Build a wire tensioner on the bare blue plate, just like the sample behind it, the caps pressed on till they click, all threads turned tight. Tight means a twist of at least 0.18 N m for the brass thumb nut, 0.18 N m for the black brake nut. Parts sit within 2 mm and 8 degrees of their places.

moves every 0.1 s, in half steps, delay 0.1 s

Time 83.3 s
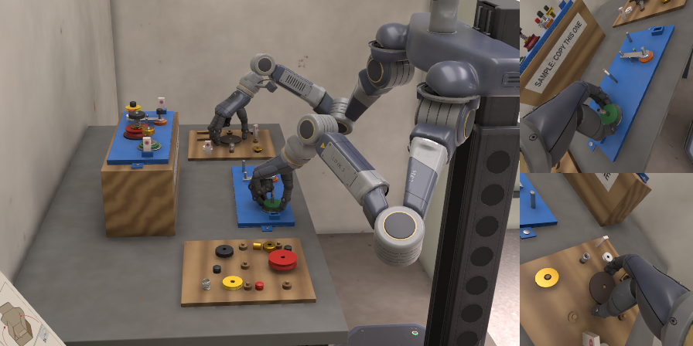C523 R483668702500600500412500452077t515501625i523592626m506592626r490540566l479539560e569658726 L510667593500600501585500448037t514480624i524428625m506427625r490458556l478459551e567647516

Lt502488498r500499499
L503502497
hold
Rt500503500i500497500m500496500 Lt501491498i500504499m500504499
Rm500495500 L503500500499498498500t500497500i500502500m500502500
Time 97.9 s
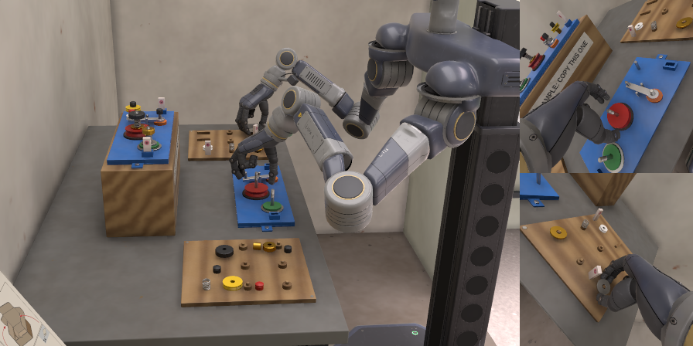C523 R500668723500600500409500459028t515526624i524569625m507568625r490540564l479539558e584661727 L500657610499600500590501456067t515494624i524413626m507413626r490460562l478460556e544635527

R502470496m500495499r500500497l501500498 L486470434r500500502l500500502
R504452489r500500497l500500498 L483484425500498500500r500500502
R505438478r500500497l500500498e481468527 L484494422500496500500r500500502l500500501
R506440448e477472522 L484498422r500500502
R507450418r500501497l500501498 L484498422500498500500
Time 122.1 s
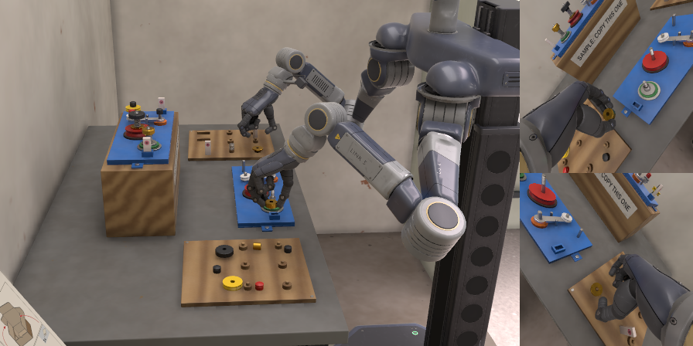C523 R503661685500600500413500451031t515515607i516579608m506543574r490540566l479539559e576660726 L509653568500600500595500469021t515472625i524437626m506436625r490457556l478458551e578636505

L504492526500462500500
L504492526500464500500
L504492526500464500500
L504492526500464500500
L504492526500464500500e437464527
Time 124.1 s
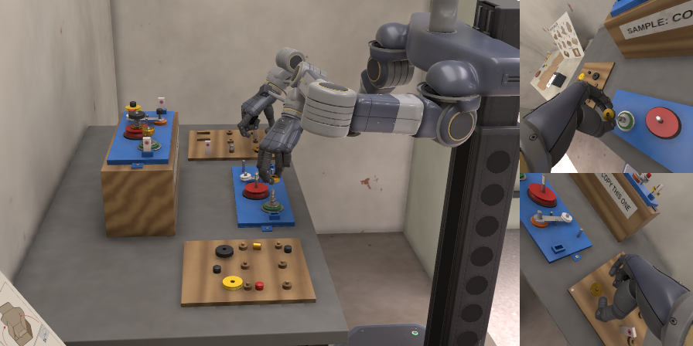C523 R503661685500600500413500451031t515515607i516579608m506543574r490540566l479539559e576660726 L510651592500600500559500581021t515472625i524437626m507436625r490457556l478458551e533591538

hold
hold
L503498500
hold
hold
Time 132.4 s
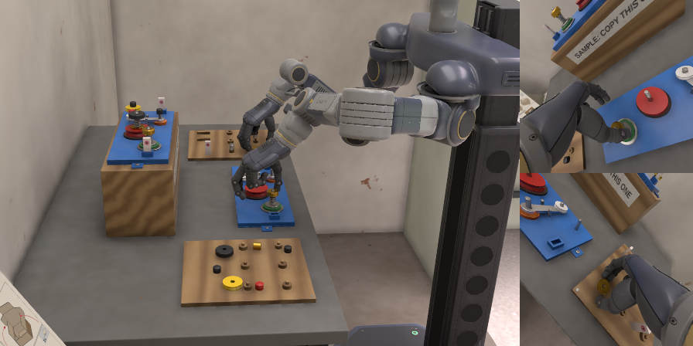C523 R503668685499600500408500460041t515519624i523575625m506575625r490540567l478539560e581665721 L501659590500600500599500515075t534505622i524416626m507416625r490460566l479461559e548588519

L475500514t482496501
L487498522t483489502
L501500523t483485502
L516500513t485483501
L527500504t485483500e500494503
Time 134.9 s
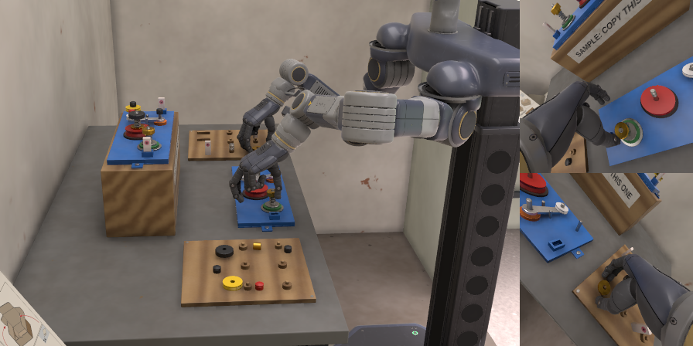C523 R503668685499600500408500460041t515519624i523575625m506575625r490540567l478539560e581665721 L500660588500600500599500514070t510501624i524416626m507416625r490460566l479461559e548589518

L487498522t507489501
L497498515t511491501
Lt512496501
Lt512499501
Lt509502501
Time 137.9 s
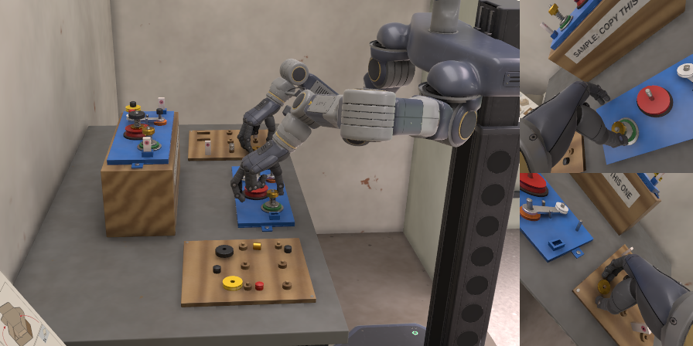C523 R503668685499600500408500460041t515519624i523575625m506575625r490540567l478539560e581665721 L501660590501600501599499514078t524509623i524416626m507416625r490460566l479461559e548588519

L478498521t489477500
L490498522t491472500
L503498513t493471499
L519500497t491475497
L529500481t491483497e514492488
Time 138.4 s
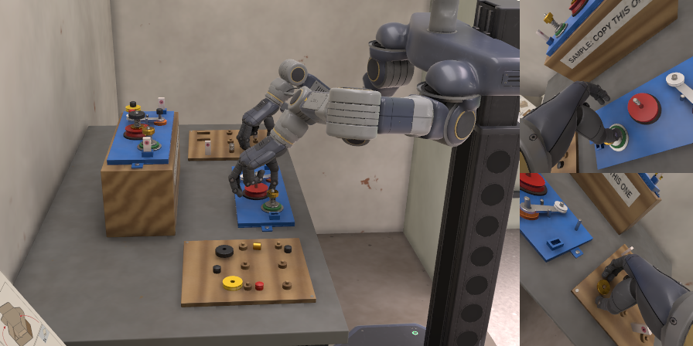C523 R503668685500600500408500460041t515519624i523575625m506575625r490540567l478539560e581665721 L500660596500600500599500514061t517492624i524416626m507416625r490460566l479461559e543589524

L524498466t491491498e525490476
L509500458t488499500e528494471
L491500455t483503500
L478502461t480504501
L470502471t476502500
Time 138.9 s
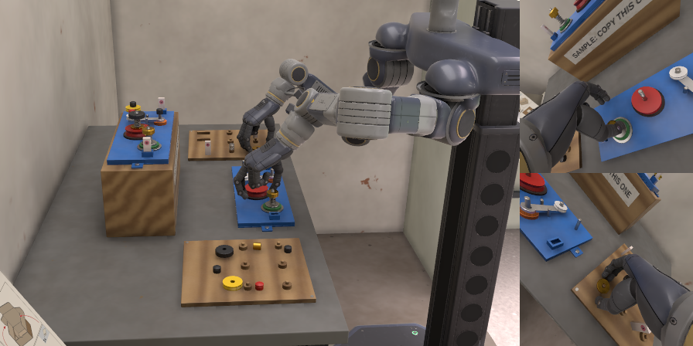C523 R503668686500600500408500460041t515519624i523575625m506575625r490540567l478539560e581665721 L502660592500600502599500514055t530486623i524416626m507416625r490460566l479461559e547588520

L470502486t474497499
L477502498t473492499
L492502506t473489499
L509502511t473487498e487496516
L525502505t475489497e495496510
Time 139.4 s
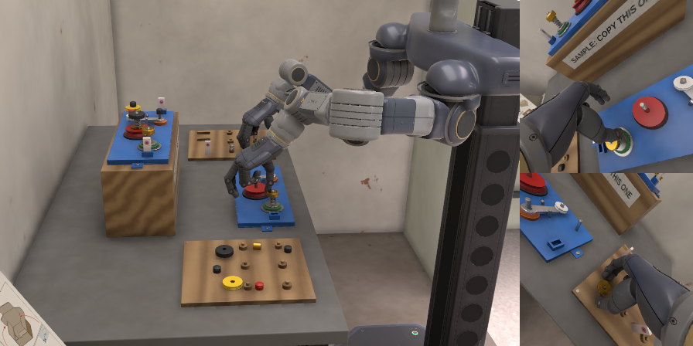C523 R503668685500600500408500460041t515519624i523575625m506575625r490540567l478539560e581665721 L498660594500600501599500516060t520491625i524416626m507416625r490460566l479461559e544590523

L536504496e505496496
L543504479t481500497e515494484
L549502471t481508498e522492476
L550502473t478516498e517496483
L540502476t476519498e511498491
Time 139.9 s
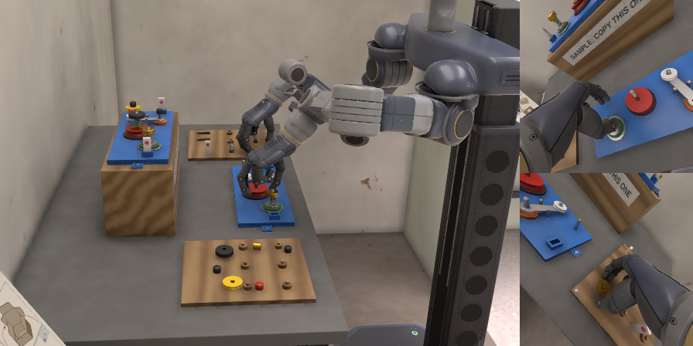C523 R502668685500600500408500460041t515519624i523575625m506575625r490540567l478539560e581665721 L505660596500600502599500515043t519473623i524416626m507416625r490460566l479461559e544588522

L518498493t496509499e503500497
Lt513504502e498498501
Lt517500503
Lt513499502
Lt506499501
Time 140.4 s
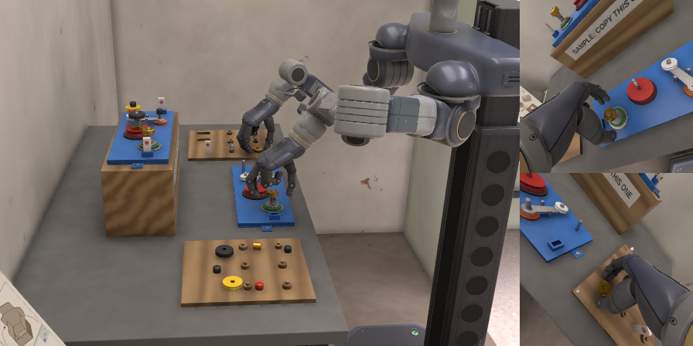C523 R503668685500600500408500460041t515519624i523575625m506575625r490540567l478539560e581665721 L510660593500600500599500514061t511492624i524416626m507416625r490460566l479461559e546587521

hold
L503500497
L503500497
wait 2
Lt501495500i500504499m499505500
hold
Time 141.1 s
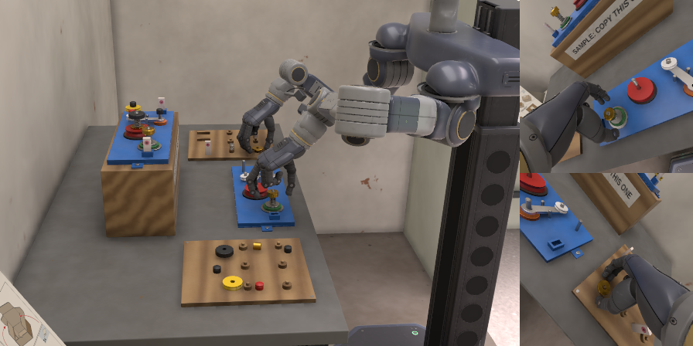C523 R503668685500600500408500460041t515519624i523575625m506575625r490540567l478539560e581665721 L510660593500600500599500514060t514491624i524416626m507416625r490460566l479461559e546587521

Li500505500m500505500
Lt500496500i500505500m500505500
Lt500496500i500505500m500505500
Lt500496500i500505500m500505500
Lt500496500i500505500m500505500
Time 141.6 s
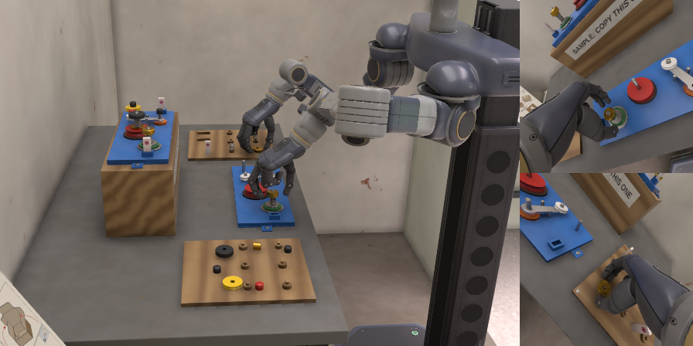C523 R503668685500600500408500460041t515519624i523575625m506575625r490540567l478539560e581665721 L510660593500600500599500514045t515484624i524424625m506424625r490460566l479461559e546587521

Lt500496500i500505500m500505500
Lt500496500i500505500m500505500
Lt500495500i500505500m500505500
Lt500495500i500505500m500505500
Lt500495500i500505500m500505500
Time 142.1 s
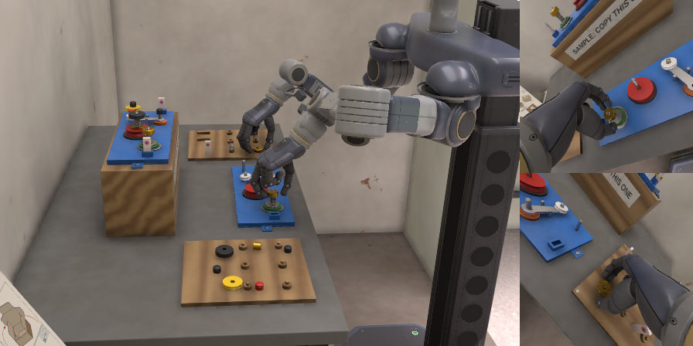C523 R503668685500600500408500460041t515519624i523575625m506575625r490540567l478539560e581665721 L510660593500600500599500514031t515478625i524432625m506432625r490460566l479461559e546587521

Lt500495500i500505500m500505500
Lt500495500i499500500m500502500
Lt500497499i499502499
Lt501484496i499508498m500507497r500499498l500499499
Lt502473490i498515495m499513494r500500497l501500497
Lt503468487i498518494m499516492r500500497l501500497
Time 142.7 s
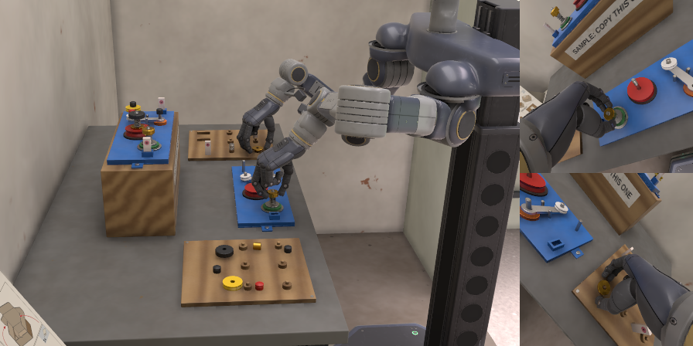C523 R503668685500600500408500460041t515519624i523575625m506575625r490540567l478539560e581665721 L510660593500600500599500514022t515473624i524435625m506436625r490460566l479461559e546587521

L503498500500506500500r500500497l501500497
L503498500500526500500t504473490i497516495m500513495r500500497e522516473
L501498502500544500500t503478493i497514496m500510497r500500497l500500498e536536453
L503498500501550502500m500510496r500500497l500500498
L503500500501552502500l500499498
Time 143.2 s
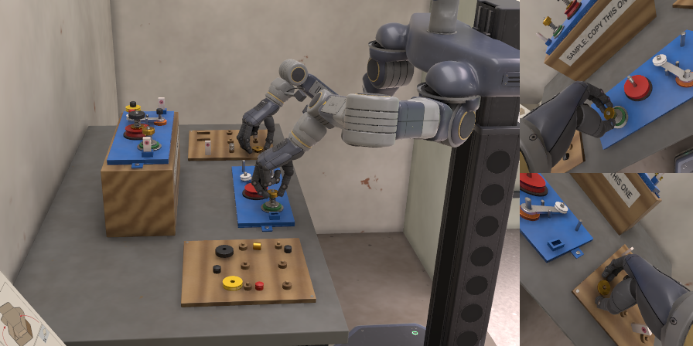C523 R503668685500600500408500460041t515519624i523575625m506575625r490540567l478539560e581666721 L510660592500600500600500496019t515471624i524436626m505438625r490460561l479461555e550591515

L504500502500552500500i497514495r500499497l500499498
L504500502499550498500t502476491i497515494m501511495l500499498e535518473
L504500502500550500500t502473490i497517494m501512495e530528477
L504500502502552499500t503470488i497518494m500513494r499499499l500499499
L506498500502552499500t503468486i496519493m499514493
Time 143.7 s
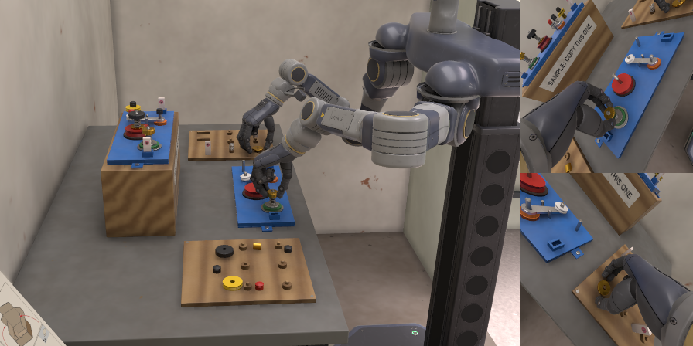C523 R503668685500600500408500460041t515519624i523575625m506575625r490540567l478539560e581665721 L510660592500600499589500454019t516471624i524436625m506438625r491459557l479459552e561595507

L504498502500552500500t503468487r500498499
L504498502500552500500t502469487
L504498502500552500500
L506500500500552500500
L506498500500552500500
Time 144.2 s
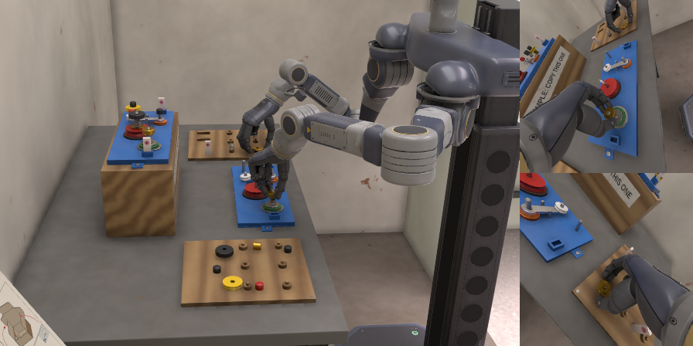C523 R503668685500600500408500460041t515519624i523575625m506575625r490540567l478539560e581665721 L510660592500600500553500415018t518470624i523436626m505439625r490457556l478459551e564602504

L506498500500552500500t499470487r499499500e478534514
Re500496506 L506498500500552500500
L506500500498552501500t497470487
L506498500497552500500e464518525
L506498500499554498500
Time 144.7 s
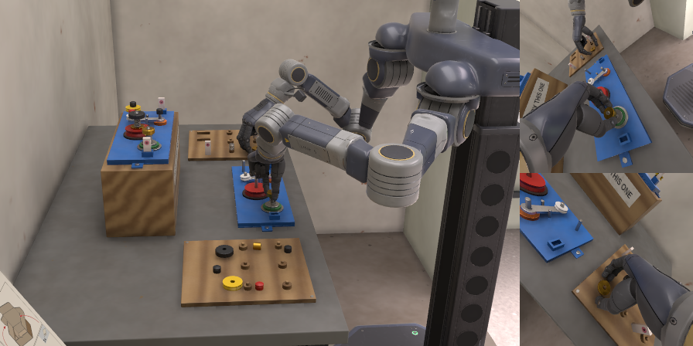C523 R503668685500600500408500460041t515519624i523575625m506575625r490540567l478539560e581665721 L510660593500600501512501401018t519470624i523436626m505439624r490457556l478459551e559612507

L506498500500546500500t495470487e467502523
L504498499500526500500
L504498499497510500500
Lt493470487m501513494
hold
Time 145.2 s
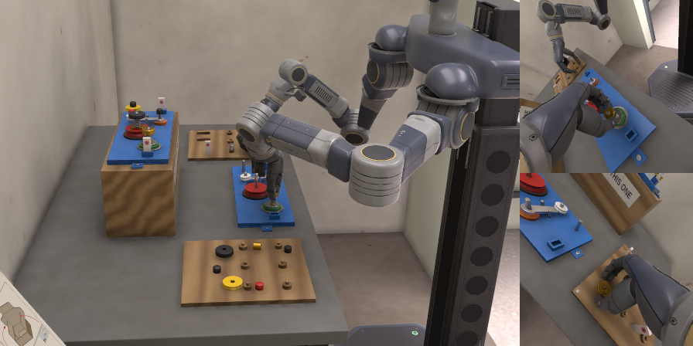C523 R503668685500600500408500460041t515519624i523575625m506575625r490540567l478539560e580665722 L510660593500600501477501403018t520470624i523436626m505439624r490457556l478459551e553613512

Lt496480493i499513496m501509497
Lt499495499i500503499m500502499
Lt500501500i500499500m499499500
Lt500502500i499497500m499498500
Lt499503500i499497500m500497500
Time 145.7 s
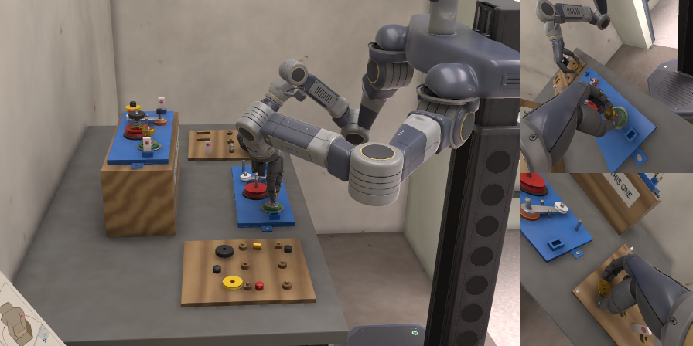C523 R503668685500600500408500460041t515519624i523575625m506575625r490540567l478539560e580665722 L510660593500600501477501403021t521472624i523435626m505438625r490457556l478459551e553613512

Lt499504500i500495500m500495500r500501501l500500501
Lt497508500i501493500m501489500r500502503l500500503
Lt496506500m502490500r501503504l500501503
Lm502494500r500502506l501502505
Lt498501500m501499500r500500504l500501503
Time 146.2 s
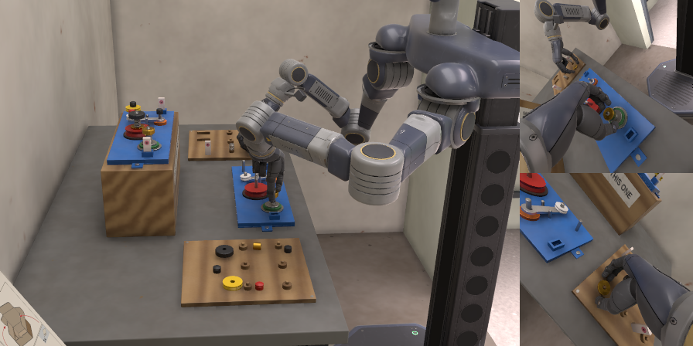C523 R503668685500600500408500460041t515519624i523575625m506575625r490540567l478539560e580665722 L510660593500600500476500403038t518480624i523427626m505427625r490459559l478459554e552613512

L503500500500488500500r500500504l500500503
L502500499500448500500t499500500l500500502
L503500497500414500500r500500502e556472461
L504496499500410500500r500500502e549440469
L503496500501416502500r500500501l501500501e537418482
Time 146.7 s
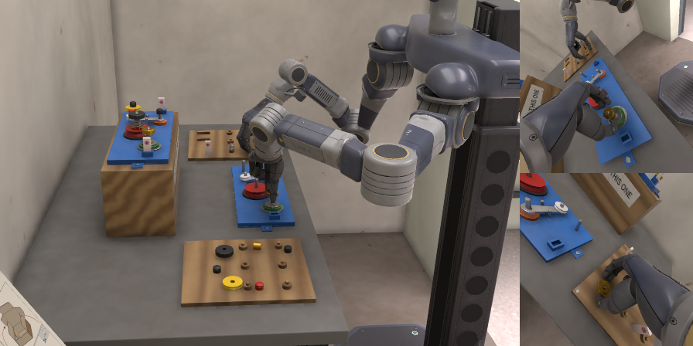C523 R503668685500600500408500460041t515519624i523575625m506575625r490540567l478539560e580665722 L510660592500600500512500401040t516481624i523426626m506426625r490460565l478460558e559610507

L501498502501422502500
L503500500500430500500e508458501
L503500500500434500500l500501501e494512502
L501500502500430500500e480552501
Re500500500 L501500502500420500500e459582517
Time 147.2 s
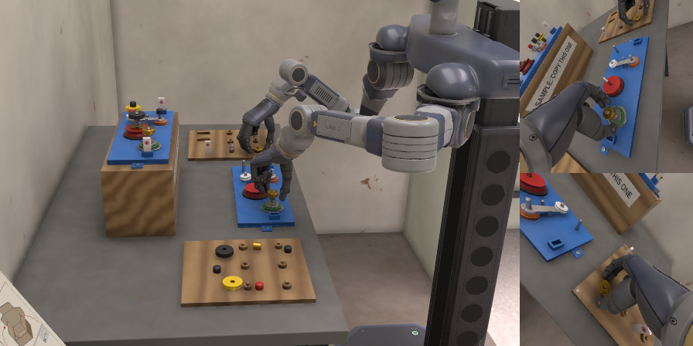C523 R503668685500600500408500460041t515519624i523575625m506575625r490540567l478539560e580666722 L511660593500600500574499433040t515481624i523426626m506426625r490460566l479461559e564597505

L500498500500412500500e440572535
L500498500500404500500
L500498500498412501500
L501498502498448501500
hold
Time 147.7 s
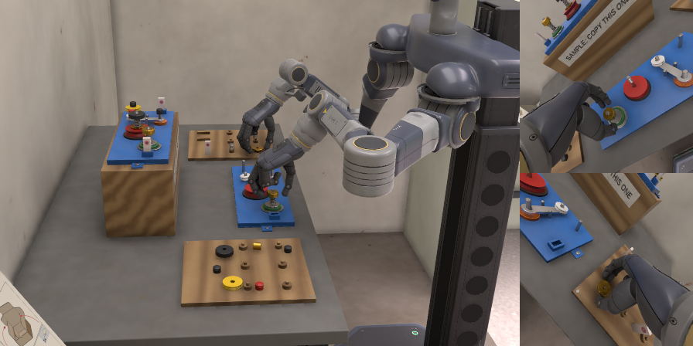C523 R503668685500600500408500460041t515519624i523575625m506575625r490540567l478539560e580665722 L510660593500600501600500507040t515481624i523426626m506426625r490460566l479461560e548610516

hold
hold
L503500497
L502500499t500506500i501494500m500494500
L500500500t500510500i501490500m500490500
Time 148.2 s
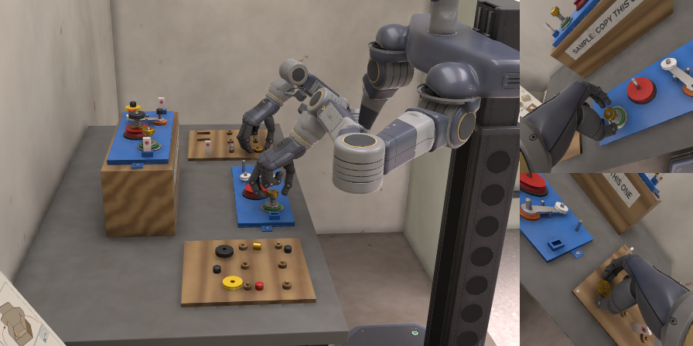C523 R503668685500600500408500460041t515519624i523575625m506575625r490540567l478539560e580665722 L510660593500600500599500514040t515481624i523426626m506425625r490460566l479461560e546610518

L496500498i500491500
L486500496e500492503
L478500495
L476502497
L481502493
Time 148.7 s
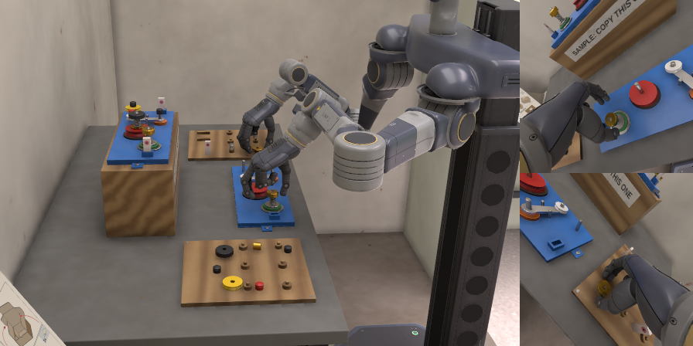C523 R503668685500600500408500460041t515519624i523575625m506575625r490540567l478539560e580665722 L506660592500600500599500514060t515490624i523416626m506416625r490460566l479461560e546609518

L486500483
L484498475
L476500478t498493500
L468500490t498489500
L468498509t501488500
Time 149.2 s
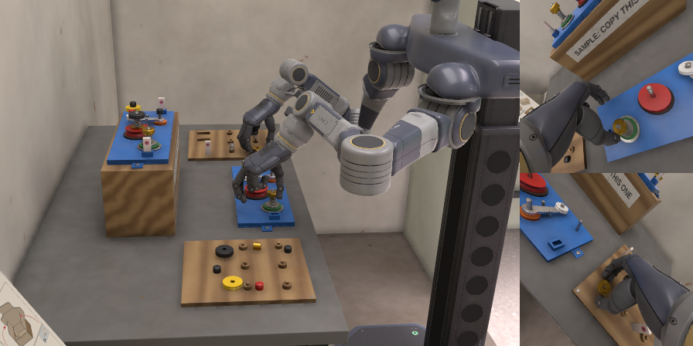C523 R503668685499600500408500460041t515519624i523575625m506575625r490540567l478539560e580665722 L502661588500600500599500514068t514499624i523416626m506416625r490460566l479461560e548610515

L478498527t505488501e475494524
L497498534t506494501
L514498535t510497501
L530500527t509504501
L539502509t507509501
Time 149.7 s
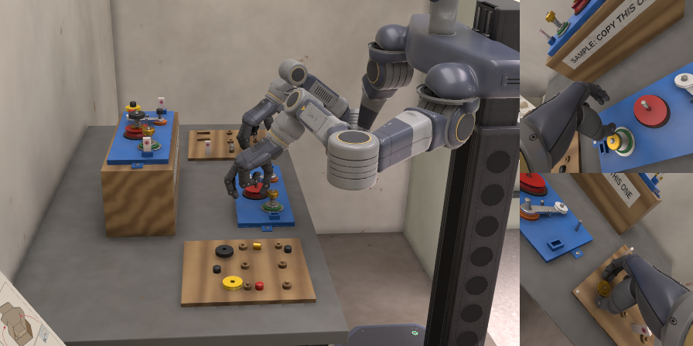C523 R502668685500600500408500460041t515519624i523575625m506575625r490540567l478539560e580665722 L498660593500600500599500514048t512479624i523416626m506416625r490460566l479461560e543610520

L536502490t503514501
L528502474t498517501
L514504464t493520500
L500502463t488519500e525494476
L487502469t483519500
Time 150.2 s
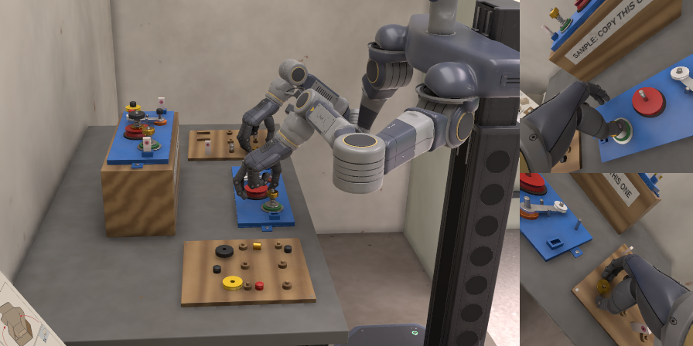C523 R503668685500600500408500460041t515519624i523575625m506575625r490540567l478539560e580665722 L502660592499600501599500515053t535483623i523416626m506416625r490460566l479461560e546611517

L479502478t475518500
L481502493t472512499
L487502506t469505499
L499502514t470499499
L513502515t473495499
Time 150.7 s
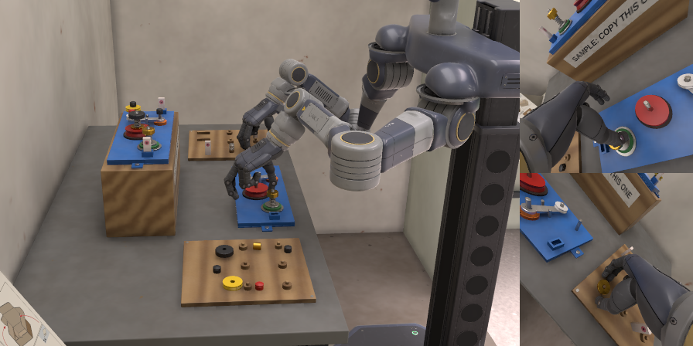C523 R503668685500600500408500460041t515519624i523575625m506575625r490540567l478539560e580666722 L497660593500600501599500516072t526503623i523416626m506416625r490460566l479461560e545610519

L526502506t477493499
L536502496t479494498e505494496
L545502482t480498497
L550502473
L550502476t478512498
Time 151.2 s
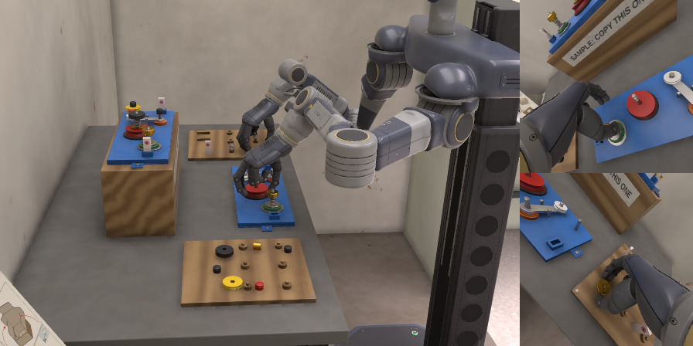C523 R502668685500600500408500460041t516519624i523575625m506575625r490540567l478539560e580666722 L504660595499600502599501515047t519478623i523416626m506416625r490460566l479461560e543609520

L546502480t475521498
L536502480t473528498
Lt488516497
Lt512500502
Lt517494503
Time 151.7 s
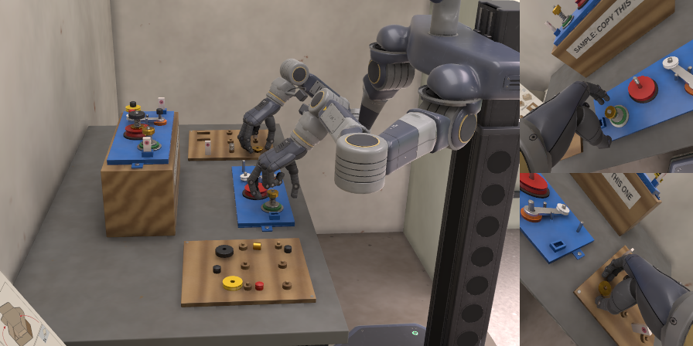C523 R503668684499600501408500460041t515519624i523575625m506575625r490540567l478539560e580666722 L511660592500600501599500515067t498498621i523416626m506416625r490460566l479461560e546610517

Lt514494503
hold
L504498502
Lt501499500
hold
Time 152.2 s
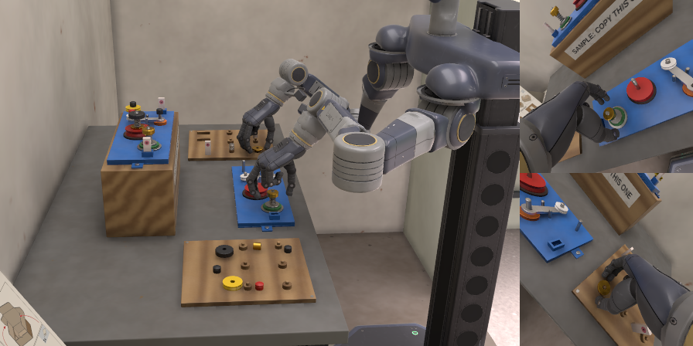C523 R503668685500600500408500460041t515519624i523575625m506575625r490540567l478539560e580666722 L510660593500600500599500514061t514491625i523416626m506416625r490460566l479461560e545610518

L500500500
hold
Lt500499500i500501500m500501501
Lt500496500i500504500m500505501
Lm500505500
Lt500496500i500504500m500506500
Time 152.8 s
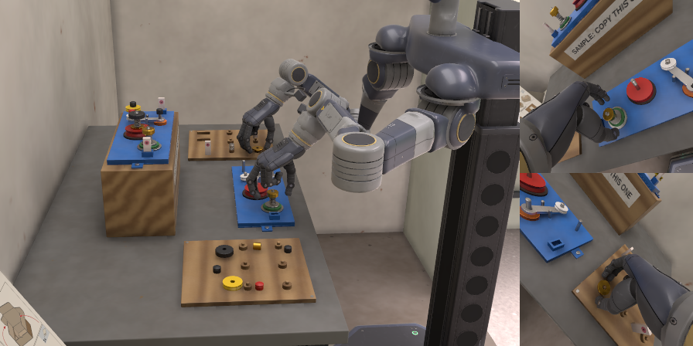C523 R503668685500600500408500460041t515519624i523575625m506575625r490540567l478539560e580666722 L510660593500600500599500514057t515489625i523417626m506417626r490460566l479461560e545610518

Lt500496500i500505500m500506500
Lt500496500i500505500m500505500
Lt500496500i500506500m500506500
Lt500496500i500506500m500506500
Lt500496500i500506500m500506500
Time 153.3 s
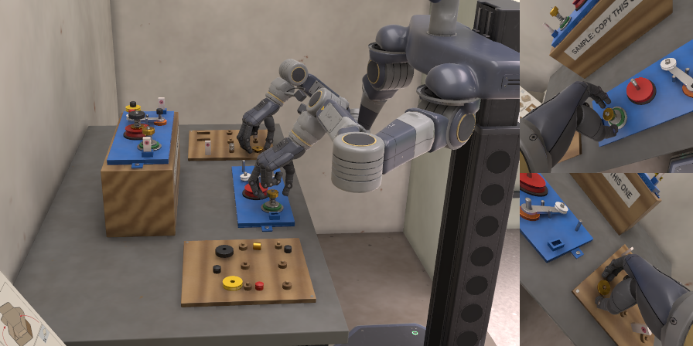C523 R503668685500600500408500460041t515519624i523575625m506575625r490540567l478539560e580666722 L510660593500600500599500514043t515483625i523425626m506427626r490460566l479461560e545610518

Lt500495500i500506500m500506500
Lt500495500i500506500m500506500
Lt500495500i500506500m500506500
Lt500495500i500506500m500503500
Lt500494499i500507499m500500499
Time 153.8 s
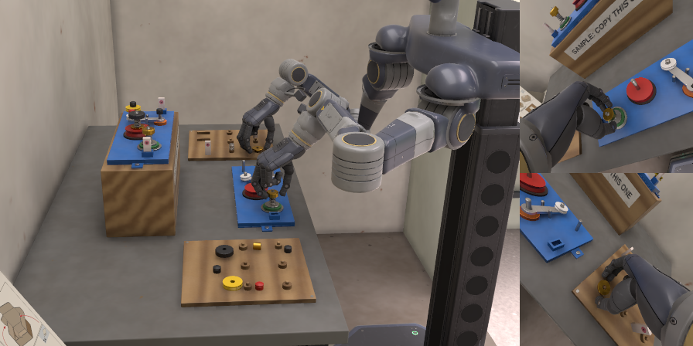C523 R503668685500600500408500460041t515519624i523575625m506575625r490540567l478539560e580666722 L510660593500600500599500514027t515476625i523435626m506435626r490460566l479461560e545610518

Lt500497500i500502500m500500499
Lt501490497i499506498m500507497r500500499l500500499
L503498500t502479494i498512496m500513495r500500497l501500497
Lt502476492i498514495m499514495
Lt502475492i498514495m499514495r500500497l501499497
L503498500500516500500r500500497l501500497
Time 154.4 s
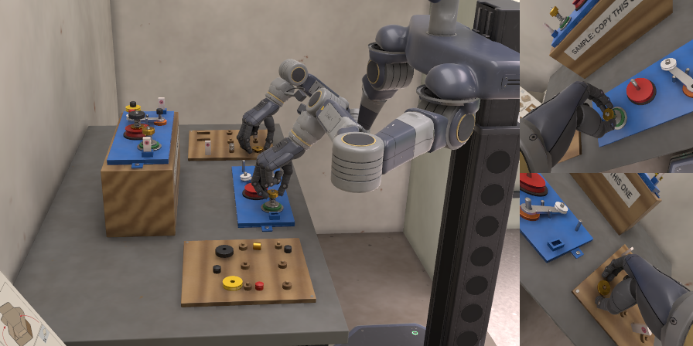C523 R503668685500600500408500460041t515519624i523575625m506575625r490540567l478539560e580666722 L510660593500600500599500514020t516472624i524438626m506437625r490460563l479461557e545610518

L503498500500536500500t502477493i498512496r500500497l500500498e532496470
L503498497500548500500t501477492r500500497l500500498
L504498499500552500500t500475491i497512496m500513494r500500497l500500498
L503498500501552502500t498471488i497515494m500514493l500499498e548502464
L503498503501550502500t498469487i497518493m500515493r500499498l500499498
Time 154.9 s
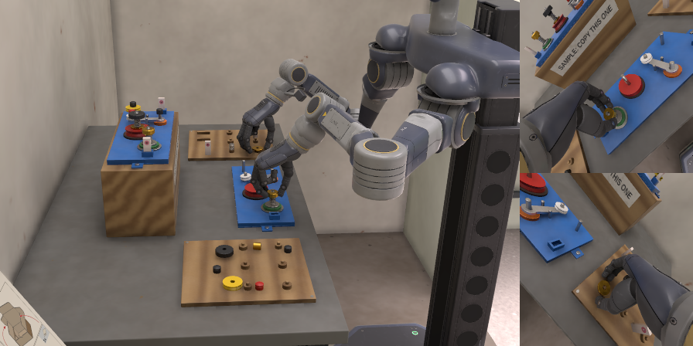C523 R503668685500600500408500460041t515519624i523575625m506575625r490540567l478539560e580665722 L510660593500600500597500477019t519472624i524437626m506439625r491460559l479461553e554610511

L504498502500552500500
L504498502502552499500t494469487l500499499
L505498503502552499500r499499499
L507498505500552500500t489470487i497519492m500512494l500499499e517504489
Re498498501 L503498500500488500500e494500502
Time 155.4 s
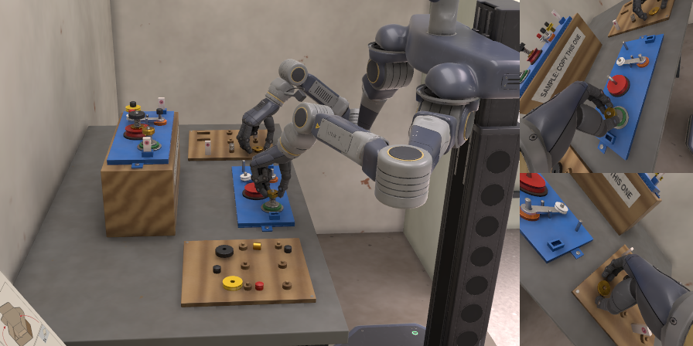C523 R503668685500600500408500460041t515519624i523575625m506575625r490540567l478539560e580665722 L509660592500600500576500435016t525470624i524437626m506441624r490459557l478459551e563611505

Lt487470487m500511495r500498499
Lt489470487i496516494m499515493
hold
Li497514495m499517492
L496498493498504501500
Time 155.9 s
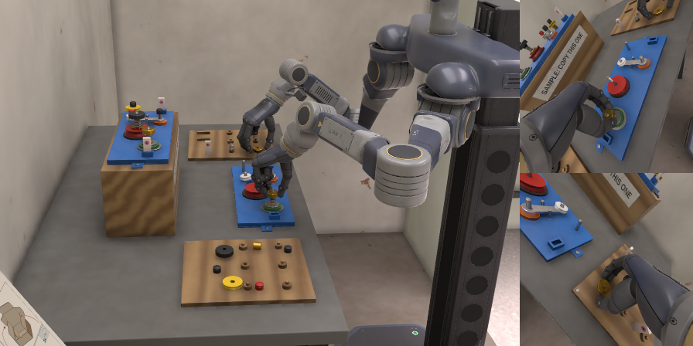C523 R503668685500600500408500460041t515519624i523575625m506575625r490540567l478539560e580665722 L510660593500600500582500443017t519471624i523440625m506438626r490457556l478459551e562611505

L496498493498514501500
L496498493500522500500t491470487
L496498493500526500500
L496498493498526501500
L496498493498516501500
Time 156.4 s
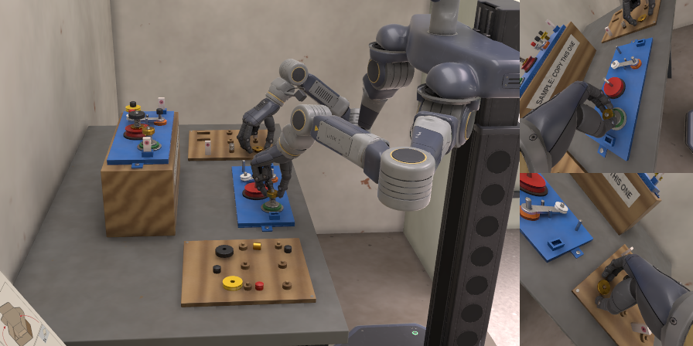C523 R503668685500600500408500460041t515519624i523575625m506575625r490540567l478539560e580665722 L510660593500600501571500430016t520470624i524440625m505438625r490457556l478459551e564612504

Lt488470487
hold
hold
L496500493497510500500t487469486m501517491
L496500493497520500500t487469485i498515494m501518491e497500503
L496498493498522501500t487468485e500502500
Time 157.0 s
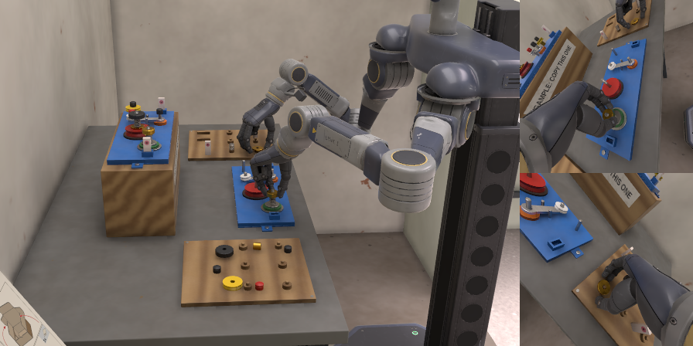C523 R503668685500600500408500460041t515519624i523575625m506575625r490540567l478539560e580665722 L510660593500600501567501426016t521470624i524440625m505438625r490457556l478459551e564613504

L496500493500522500500i497515494m499517492e498506501
Li496514495
L491498489498504501500i498508497m498519491
Lm500520490
hold
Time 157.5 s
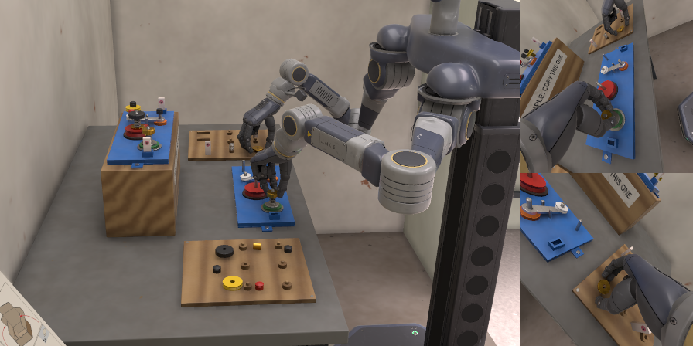C523 R503668685499600500408500460041t515519624i523575625m506575625r490540567l478539560e580665722 L511660594501600501555500416014t519469624i523444624m505437626r490457556l478459551e564614504

hold
Lm497519491
L500500497500500500500
hold
Lt490470486i499504498m499521490
